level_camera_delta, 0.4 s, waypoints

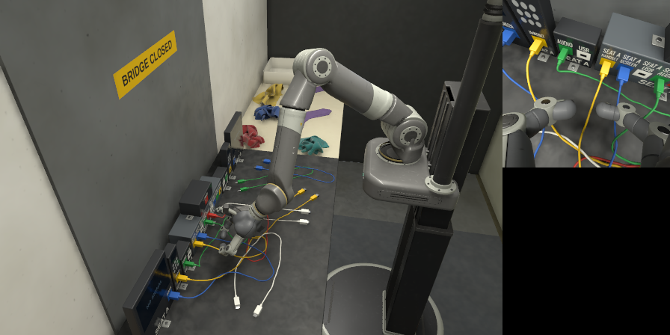R -134 958 918, -67 74 1, -4 -4 100, 25, tips 0 -26 158, 30 125 156, 0 23 160, -30 124 157. Camera 1047, -2 58 82, 100 3 0

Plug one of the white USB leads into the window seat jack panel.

R546482440504440488499t500500499i500500500m500500500r500500500
